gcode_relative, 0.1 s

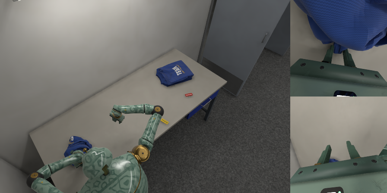R 475 -310 1011, 25 1 -97, -91 -34 -24, 50. L 440 81 816, 16 0 -99, -2 -100 0, 30. Base. Camera -331 39 2342, 49 -40 -77, -66 -76 -3

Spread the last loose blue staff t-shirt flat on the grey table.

T2 G91 G1 X-0.8 Y0.7 Z0.5 A0.0 B0.0 C0.0 S20.3
